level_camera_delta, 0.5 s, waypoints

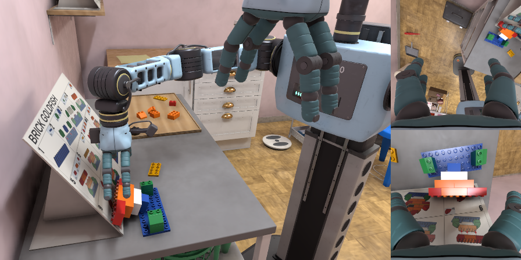R -158 403 546, 4 100 -9, 19 -9 -98, 112, tips 19 -94 114, 19 90 116, -19 93 115, -19 -92 115. L 95 105 330, 0 100 0, -61 0 79, 112, tips 19 66 131, 19 -66 131, -19 -66 131, -19 66 131. Base. Camera 511, 2 45 89, 100 -4 0

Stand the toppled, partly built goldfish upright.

R501522502500501499500t500499499i500504496m500502498r500498498 L500500500500500500500 B500500500
